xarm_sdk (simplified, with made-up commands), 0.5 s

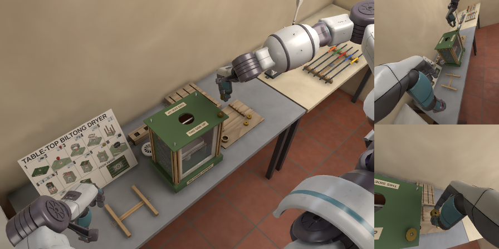R 646 -176 326, -1 0 -100, 90 -43 -1, 9, tips 22 36 153, 23 77 155, 9 55 79. L 458 520 438, 0 0 -100, -70 71 0, 77, tips 21 -9 154, 30 -106 155, 6 -107 154. Base. Camera 11 572 1241, 50 -43 -75, -65 -76 0
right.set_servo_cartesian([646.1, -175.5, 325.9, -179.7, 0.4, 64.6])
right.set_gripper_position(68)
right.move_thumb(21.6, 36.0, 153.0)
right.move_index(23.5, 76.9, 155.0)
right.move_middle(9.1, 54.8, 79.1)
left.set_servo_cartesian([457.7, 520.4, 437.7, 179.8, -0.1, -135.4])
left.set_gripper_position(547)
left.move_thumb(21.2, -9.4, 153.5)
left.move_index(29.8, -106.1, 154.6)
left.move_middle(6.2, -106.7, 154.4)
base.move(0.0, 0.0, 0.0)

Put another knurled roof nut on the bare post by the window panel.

right.set_servo_cartesian([626.7, -30.0, 352.2, -179.7, 0.5, 69.5])
right.set_gripper_position(0)
right.move_thumb(21.8, 44.6, 151.1)
right.move_index(24.7, 68.4, 152.9)
right.move_middle(9.1, 54.9, 79.1)
left.set_servo_cartesian([457.4, 520.1, 439.0, 180.0, 0.1, -135.4])
left.move_thumb(21.2, -8.9, 153.5)
left.move_index(29.8, -106.0, 154.6)
left.move_middle(6.2, -107.1, 154.5)
base.move(0.0, -0.1, 0.0)
